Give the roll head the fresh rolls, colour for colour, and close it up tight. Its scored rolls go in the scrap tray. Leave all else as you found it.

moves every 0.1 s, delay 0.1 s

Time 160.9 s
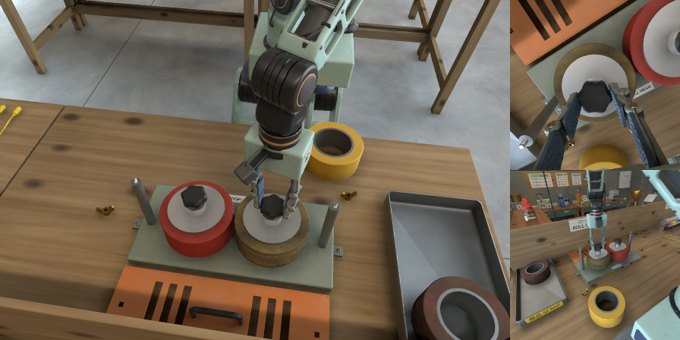C551 R511642344500600500408500540047e555531409

R500500500500476500500
R500500500500451500500
R500500500500441500500
R500500499500442500500
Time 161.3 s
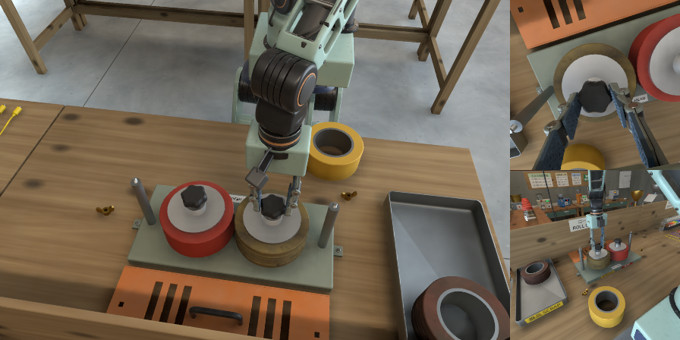C551 R511642345500600500400500496047e549528410

R500499500500441500500
R500499500500442500500
R500499500500443500500
R501499500500443501500
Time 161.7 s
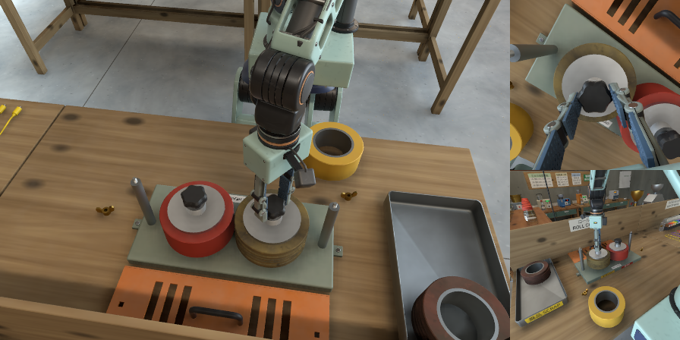C551 R511642344500600500440500420047e540524412

R501499500499441501500
R501499500499441500500
R501499500499442501500
R501499500499442501500
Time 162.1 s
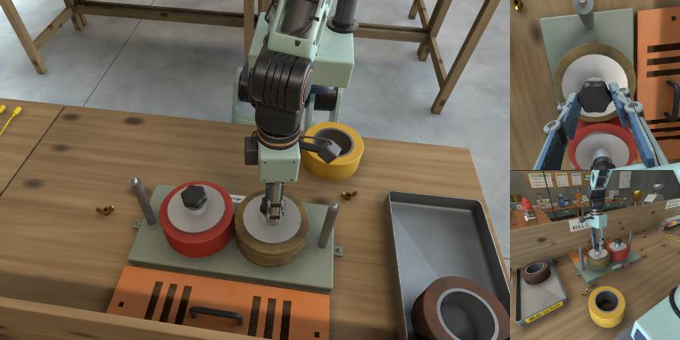C551 R511642344500600501523501403047e533522413

R501499500499442500500
R501499501499442500500
R500499501499442500500
R500499501499441500500
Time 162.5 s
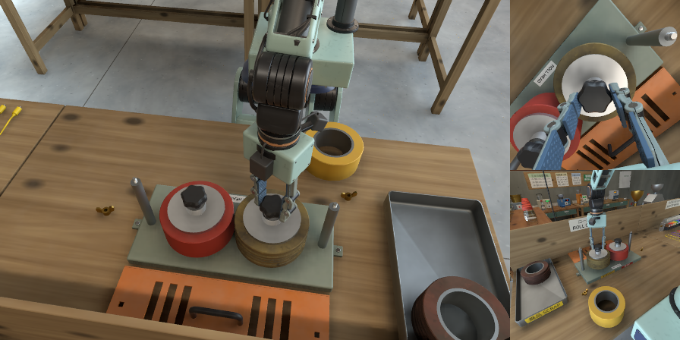C551 R511642344500600501589500455047e527521414

R500499501499442500500
R500499501499442500500e490498503
R500499501499442500500
R500499501499442501500
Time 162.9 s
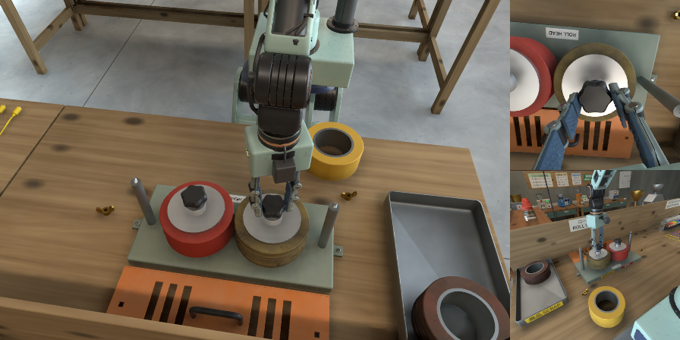C551 R511642344500600501592500539047e522521415

R499499501499441500500
R499499501499442500500
R499499501499442501500
R499499501499441500500
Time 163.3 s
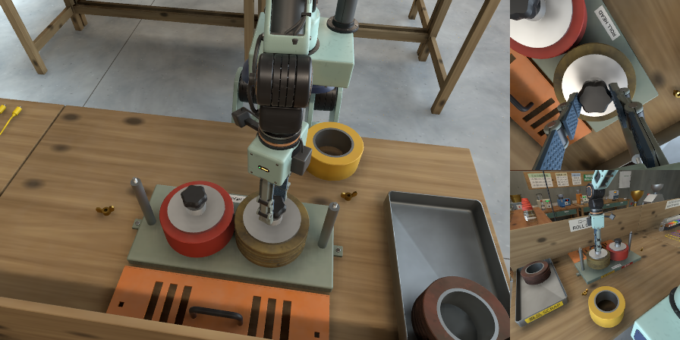C551 R511642344500600501528499596047e515521416

R499499500499442500500
R499499500499442500500
R499499500499442500500
R499499500499442500500
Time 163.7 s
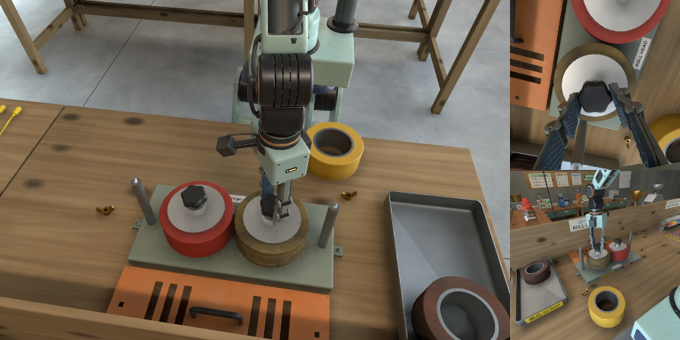C551 R511642344500600501444499583047e509522417

R499499500499442500500
R499499500499446500500
R499499500499466500500
R499499500499488500515
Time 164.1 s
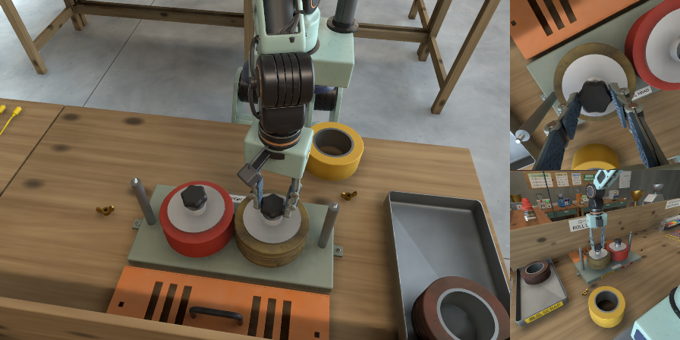C551 R511642345500600501402500517047e503524417

hold
hold
R501500500
hold
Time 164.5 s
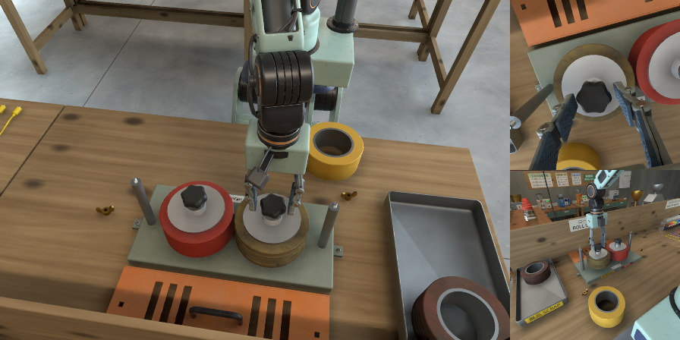C551 R511642344500600500401500513062e503523418

hold
hold
R500500500500525500500
R500500500500550499500
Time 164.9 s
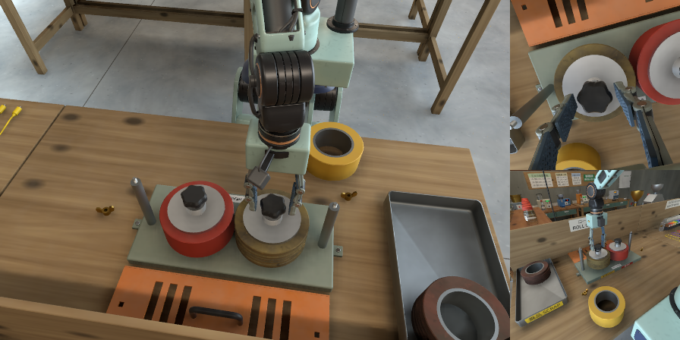C551 R511642344500600500404500527062e504523417

R501500500500559499500
R500500500500559500500
R500500500500560500500
R500500500500559500500
